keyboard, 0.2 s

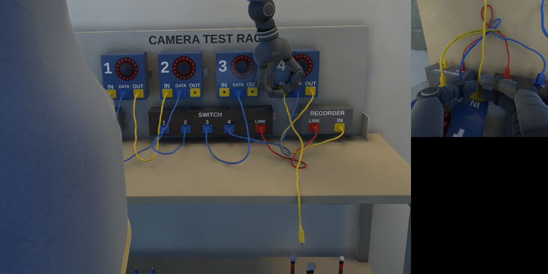R 228 322 1446, 27 96 12, -96 26 5, 2, tips 0 -14 160, 15 8 161, -15 13 162. Camera 1294, -1 30 95, 100 3 0

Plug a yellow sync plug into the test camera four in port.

> d2 r1 s2 x2
